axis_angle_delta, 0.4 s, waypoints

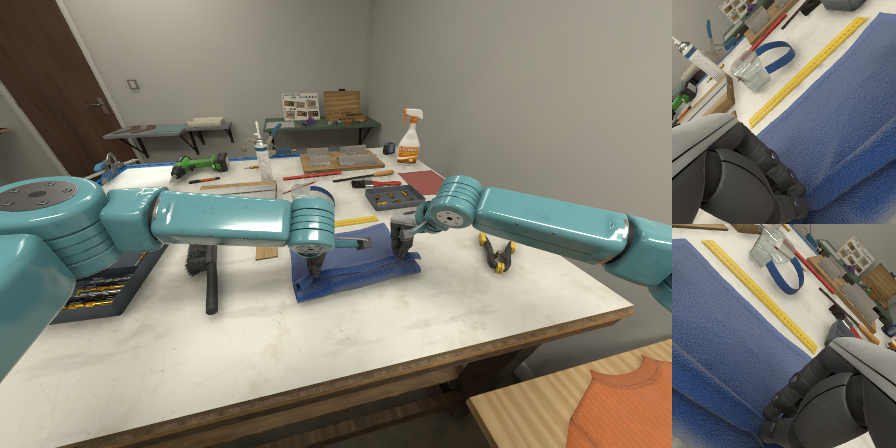R 588 -159 56, 0 0 -100, 96 27 0, 0, tips 14 36 125, 21 50 126, 4 49 125. L 529 49 55, 0 0 -100, -96 -27 0, 0, tips 15 -35 124, 21 -48 125, 5 -46 124. Base. Head 0 35. Camera 164 0 439, 82 0 -58, 0 -100 0

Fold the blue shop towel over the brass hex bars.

right position: 1.5 0.4 -1.5; rotation: 0.05 -1.00 0.07 0.2; thumb: 0.4 2.5 -1.1; index: -0.1 -1.3 -0.7; middle: 0.1 -0.4 -0.4
left position: 1.5 0.4 -1.5; rotation: -0.18 -0.98 0.03 0.2; thumb: 0.2 -2.5 -0.9; index: -0.2 1.3 -0.6; middle: 0.0 0.2 -0.2
base: 0.0 0.0 0.0
